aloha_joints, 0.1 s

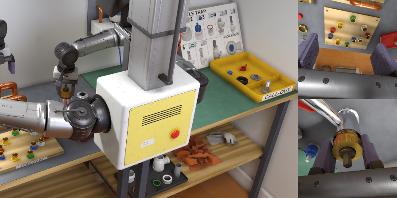R joints 97 6 -97 97 96 -83 -58, 438 84 115, 0 0 -100, 52 85 0, 46. L joints 114 67 -91 113 107 -106 47, 430 360 277, 0 0 -100, 0 -100 0, 94. Torso joints 384. Camera -998 779 1172, 65 -51 -56, -56 -82 11
[1.997, 1.178, -1.595, 1.964, 1.871, -1.843, 0.826, 1.00, 1.695, 0.097, -1.693, 1.701, 1.680, -1.445, -1.006, 0.49, 0.384]

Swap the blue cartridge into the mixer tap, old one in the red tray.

[1.998, 1.177, -1.595, 1.963, 1.872, -1.844, 0.826, 1.00, 1.684, 0.098, -1.680, 1.701, 1.672, -1.459, -1.510, 0.37, 0.384]
